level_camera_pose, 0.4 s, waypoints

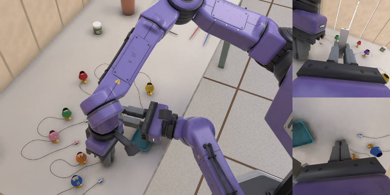R -108 760 386, -4 100 -8, -47 -9 -88, 7. L -75 704 490, -95 3 30, 29 -11 95, 19. Camera 774, -1 79 61, 100 1 0
R473690347496600492453491412007 L481676373405503530529489595019

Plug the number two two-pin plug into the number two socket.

R473687347496600492452491412000 L481676373405503530529489595000
